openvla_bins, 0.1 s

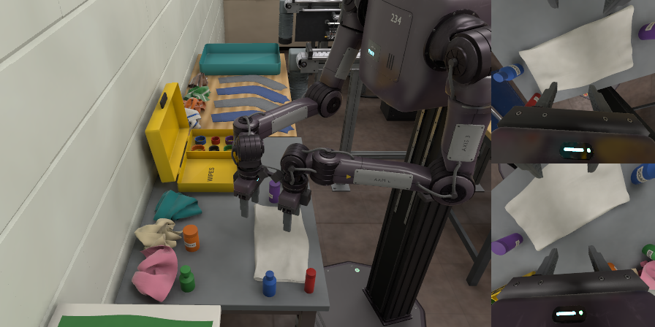R 13 126 1166, 2 81 59, -44 54 -72, 60. L 131 159 1119, 2 81 59, 43 -54 72, 61. Base. Camera 905, -2 -81 -59

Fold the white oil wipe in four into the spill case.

128 128 128 128 128 128 139 128 128 128 128 128 128 142 127 111 140
